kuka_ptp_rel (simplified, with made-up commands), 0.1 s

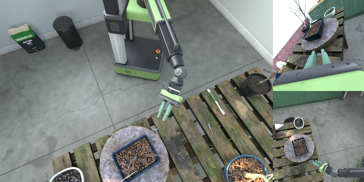R joints 66 204 -49 -45 83, 299 -880 100, -20 -86 -47, -84 39 -37, 24. Torso joints 520. Camera 214 -1080 901, -10 37 -92, 98 21 -2

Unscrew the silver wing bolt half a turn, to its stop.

PTP_REL {A1 -0.02, A2 -0.5, A3 -0.24, A4 0.10, A5 0.17}
SET_torso({t1 -10.0})
